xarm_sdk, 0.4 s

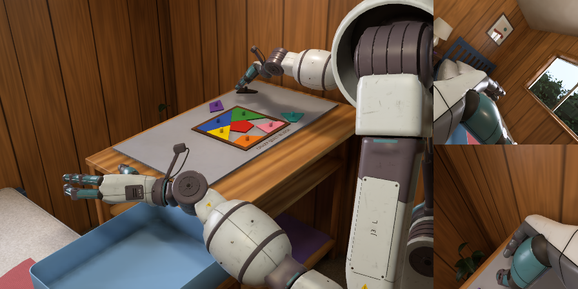R 819 -624 80, 67 25 -69, 30 -95 -5, 14, tips 21 34 153, 23 82 155, 9 54 93. L 632 385 239, 95 -26 -18, -29 -94 -16, 119, tips 21 14 152, 30 -130 154, 6 -130 154. Base. Camera -173 1083 865, 48 -73 -48, -85 -53 -4
right.set_servo_cartesian([818.8, -624.4, 79.6, -176.0, -45.9, 14.7])
right.set_gripper_position(98)
right.move_thumb(21.5, 34.0, 152.9)
right.move_index(23.2, 82.1, 154.5)
right.move_middle(8.5, 54.1, 92.6)
left.set_servo_cartesian([632.0, 385.1, 239.2, -138.1, -76.1, -58.2])
left.set_gripper_position(850)
left.move_thumb(21.4, 13.5, 151.9)
left.move_index(29.9, -129.6, 153.6)
left.move_middle(5.8, -130.1, 154.5)
base.move(0.0, 0.0, 0.0)

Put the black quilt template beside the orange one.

right.set_servo_cartesian([831.5, -703.6, 71.0, -175.8, -45.5, 25.5])
right.set_gripper_position(100)
right.move_thumb(21.6, 33.5, 152.9)
right.move_index(22.5, 82.5, 154.5)
right.move_middle(8.6, 53.9, 93.2)
left.set_servo_cartesian([632.0, 385.2, 238.5, -138.2, -76.1, -58.1])
base.move(-0.1, -0.1, 0.0)
